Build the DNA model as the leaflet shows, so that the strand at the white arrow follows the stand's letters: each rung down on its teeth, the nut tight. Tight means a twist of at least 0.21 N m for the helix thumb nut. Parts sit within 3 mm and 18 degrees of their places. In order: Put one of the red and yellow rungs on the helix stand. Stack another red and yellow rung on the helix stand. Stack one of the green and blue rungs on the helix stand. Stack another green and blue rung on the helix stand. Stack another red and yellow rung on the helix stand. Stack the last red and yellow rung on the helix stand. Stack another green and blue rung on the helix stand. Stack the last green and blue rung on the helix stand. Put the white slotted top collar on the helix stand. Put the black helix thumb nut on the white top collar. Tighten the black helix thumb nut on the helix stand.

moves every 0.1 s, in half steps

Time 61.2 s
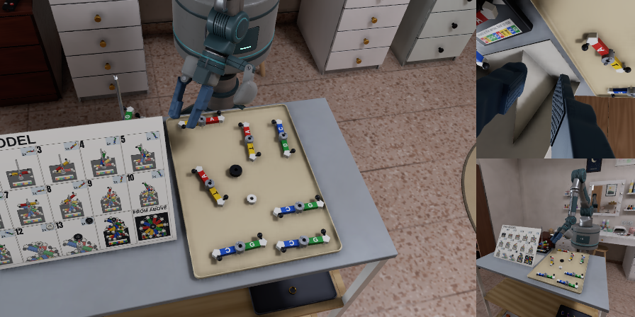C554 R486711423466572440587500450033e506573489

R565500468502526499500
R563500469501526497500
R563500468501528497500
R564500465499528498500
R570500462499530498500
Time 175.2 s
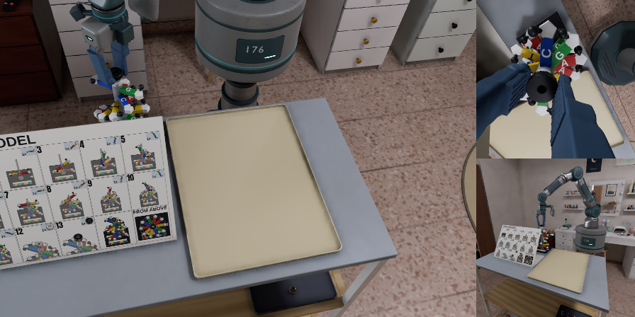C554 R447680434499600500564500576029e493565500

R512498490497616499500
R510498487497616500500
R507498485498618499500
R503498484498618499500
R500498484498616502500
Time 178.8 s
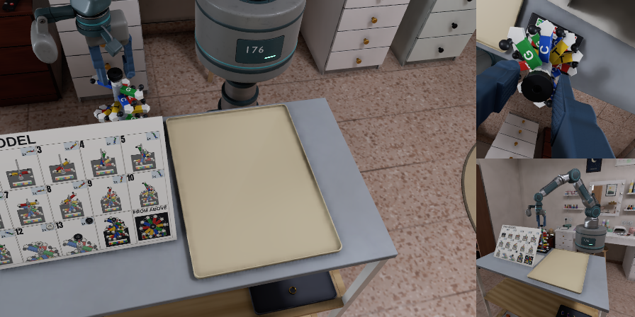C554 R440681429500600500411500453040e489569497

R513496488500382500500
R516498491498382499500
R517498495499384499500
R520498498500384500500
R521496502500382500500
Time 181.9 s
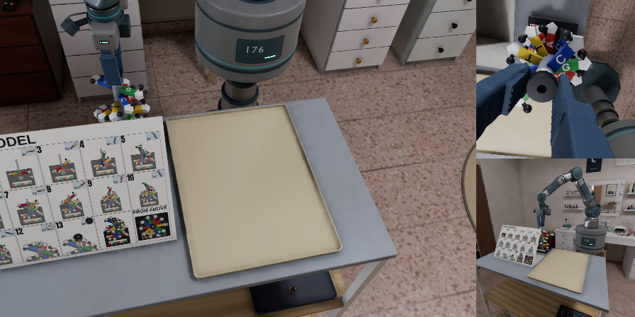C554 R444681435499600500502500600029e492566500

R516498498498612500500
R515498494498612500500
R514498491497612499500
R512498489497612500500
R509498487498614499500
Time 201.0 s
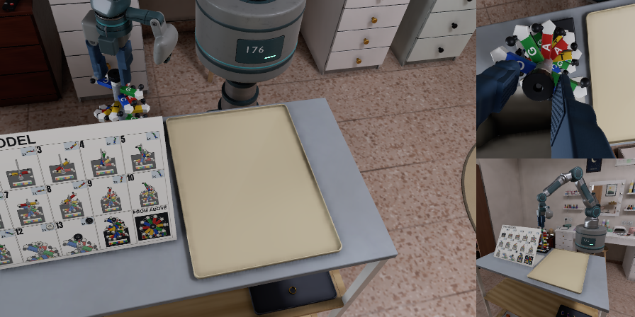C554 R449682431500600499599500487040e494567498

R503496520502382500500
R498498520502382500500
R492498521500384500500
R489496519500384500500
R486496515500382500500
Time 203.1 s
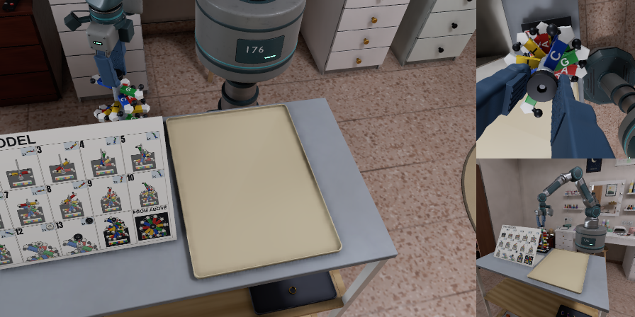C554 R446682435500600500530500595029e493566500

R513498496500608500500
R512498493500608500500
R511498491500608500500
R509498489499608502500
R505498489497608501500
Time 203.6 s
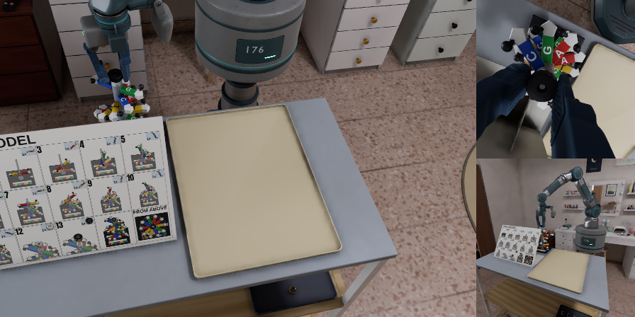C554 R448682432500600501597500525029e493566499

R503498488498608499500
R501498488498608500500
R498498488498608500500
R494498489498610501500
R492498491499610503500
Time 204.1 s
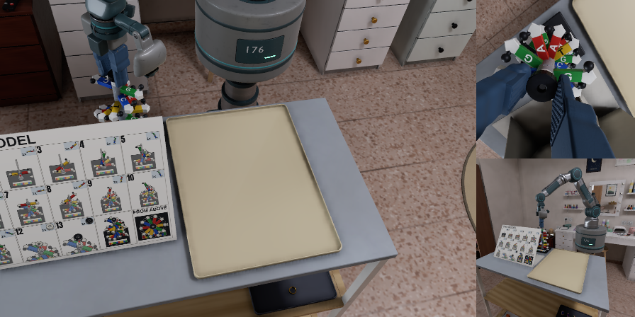C554 R447682429501600501572500431029e492568496

R492498494500608503500
R491498496499608502500
R490498498499602502500
R494498499500566502500
hold
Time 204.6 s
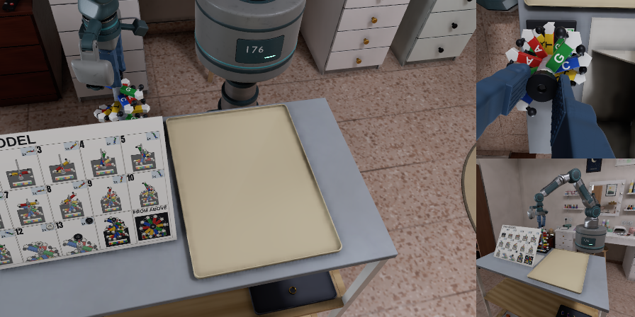C554 R444682428501600501496501400029e491570495

hold
hold
R498496502498524502500
R496496502498544502500
R496496503498534500500
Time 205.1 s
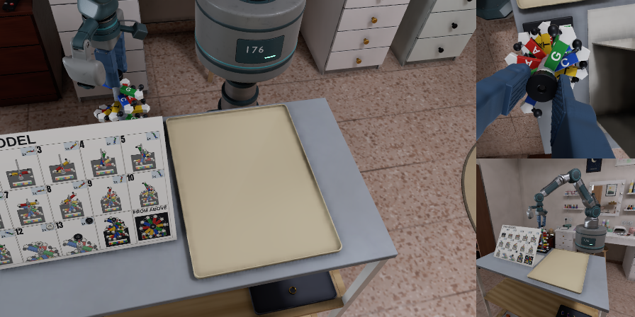C554 R444682428500600500477501403029e490569496

R499496502500514500500
hold
hold
R501496502500502500512
hold
hold
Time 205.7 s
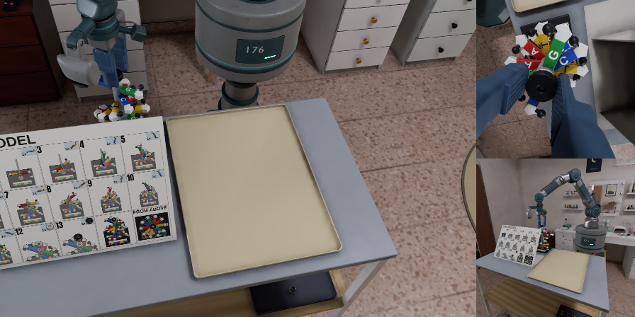C554 R443682428500600500472500404039e490570496

R502498501500502500500
hold
R502498499
R499494498
R500480500
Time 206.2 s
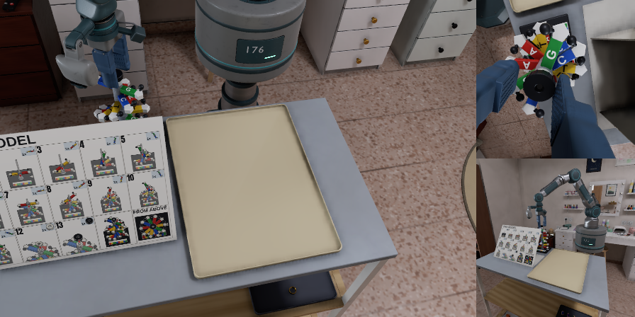C554 R443682427500600500471500404041e490570495

R501462504501500502500
R506446513502500506500
R510438520502500512500
R513444530506500519500
R513454538508500527500
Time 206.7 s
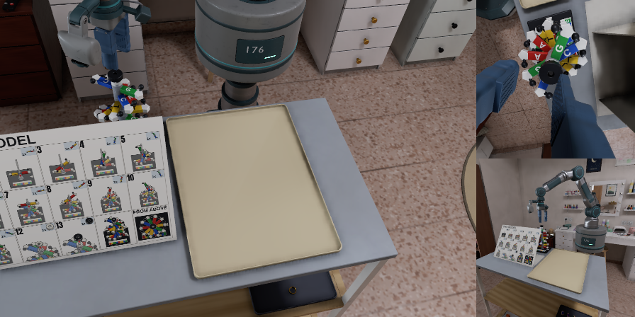C554 R444669430492600502471500404041e496564501

R516464541510500533500
R516466541510500533500
R516468541509500531500
R514470540510500526500
R515476535508500519500
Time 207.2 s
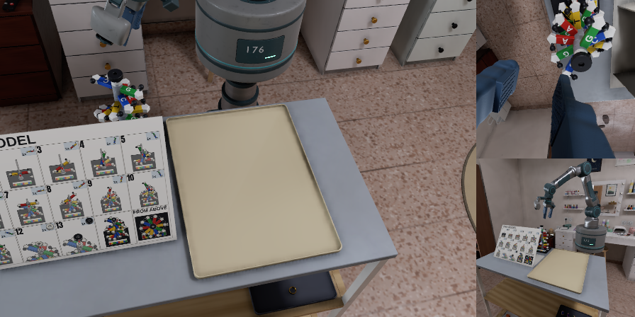C554 R448661440467594509471499404041e508556510

R512480528506500513500
R507488517
R504494507501500502500
hold
hold
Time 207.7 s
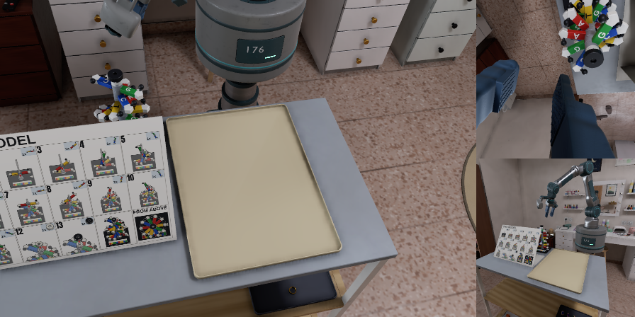C554 R450658444460591512471500404041e511555513

R502498501
hold
hold
hold
hold
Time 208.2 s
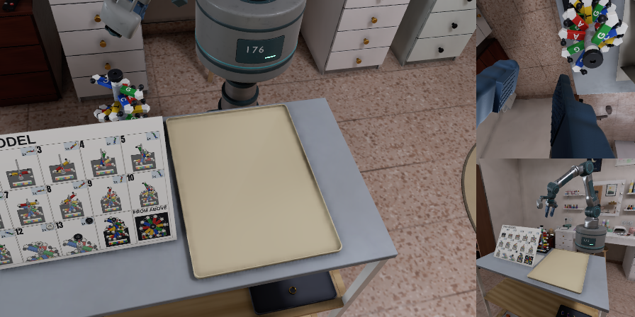C554 R450658444460591512471500404041e511555513

done
